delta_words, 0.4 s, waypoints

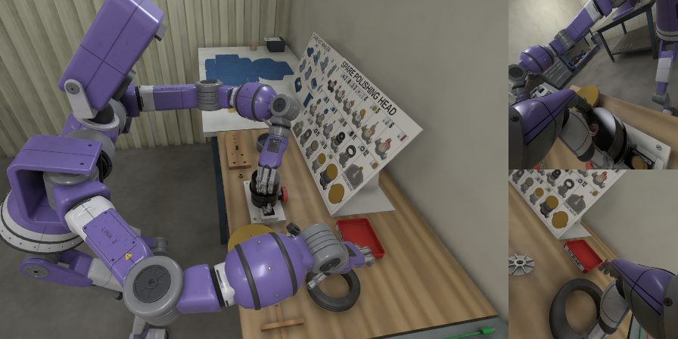R 217 643 374, 0 100 0, 87 0 50, 96, tips 15 -34 108, 21 128 109, 4 129 110, -13 129 106. L 54 598 661, 1 100 -1, 33 1 94, 86, tips 19 4 124, 21 -97 126, 4 -97 126, -12 -92 122. Base. Camera 703, 2 65 76, 100 -3 0

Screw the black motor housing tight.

R right 0 close 1t500500499i500501500m500500500r500500500 L left 1 near 1 ccw 3 open 10t495510498i500492499m500491500r500486500 B500500500
